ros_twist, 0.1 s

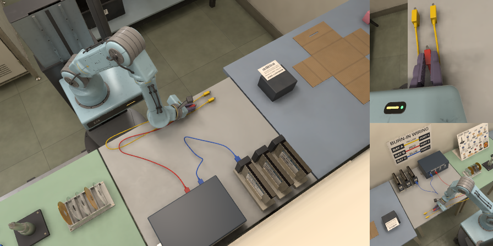R 409 339 878, -4 84 -53, 100 4 -1, 11. Base. Camera 944 3 1981, -40 22 -89, 54 84 -3

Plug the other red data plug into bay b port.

twist: {linear: {x: 0.006, y: 0.005, z: 0.027}, angular: {x: 0.12, y: 0.16, z: -0.13}}
gripper: {position: 0.000}
cmd_vel: {linear: {x: 0.000, y: 0.000}, angular: {z: 0.00}}
